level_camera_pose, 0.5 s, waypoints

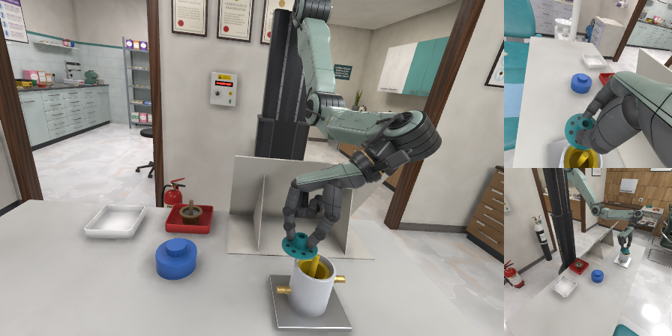R 125 272 382, -19 94 -30, -85 -1 53, 10, tips 20 35 148, 22 73 151, 8 54 76, -13 52 67. Base. Camera 445, 4 35 93, 99 -10 0
R531568345481594470415499553010t500500500i500500500m500500500r500500500 B500500500

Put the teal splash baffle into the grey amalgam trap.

R542570345480594472418499557000t501513497i502487496m500500501
